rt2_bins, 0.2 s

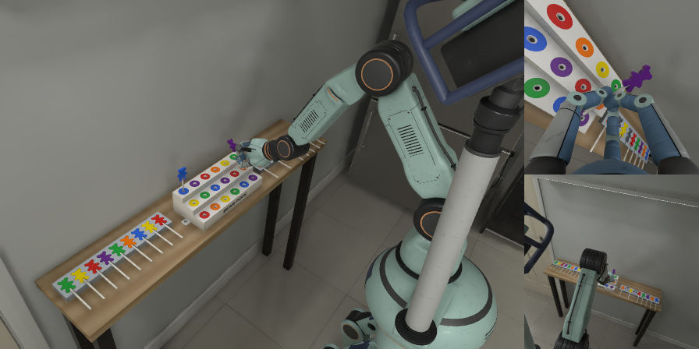R 601 29 119, 79 -4 -61, 25 -89 38, 1, tips 0 -7 146, -7 -1 134, -8 8 146. Base. Camera -58 828 908, 44 -63 -64, -77 -63 9

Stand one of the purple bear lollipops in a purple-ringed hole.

0 135 170 138 128 88 134 255 128 128 128 128 128 128 128 128 128 128 128 128
